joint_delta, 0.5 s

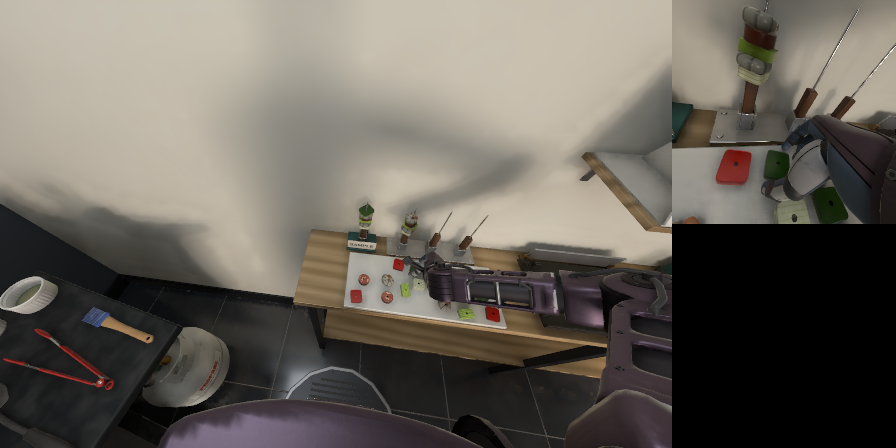R joints 68 49 -118 108 8 -61 141, 478 -187 27, 21 27 -94, 83 -56 2, 30, tips 13 9 105, 13 68 105, 5 37 62, -8 34 56, -18 33 50. Torso joints 773. Base. Head 8 52. Camera 126 8 647, 61 9 -79, 14 -99 0

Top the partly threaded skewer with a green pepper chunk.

R497499501498497500502490t500507500i500494500m500500500r500500500l500500500 B500500500
